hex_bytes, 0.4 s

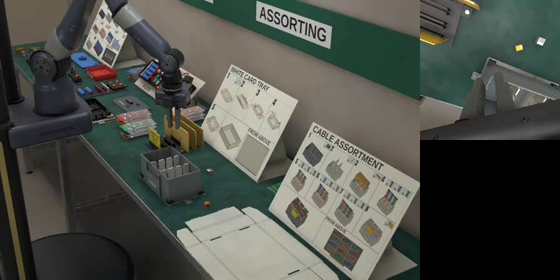R -125 840 1841, 1 100 -1, 94 -1 -35, 16. Base. Camera 1000, 0 44 90, 100 0 0

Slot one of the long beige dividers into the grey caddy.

AB67047F2813802466DA4800800800
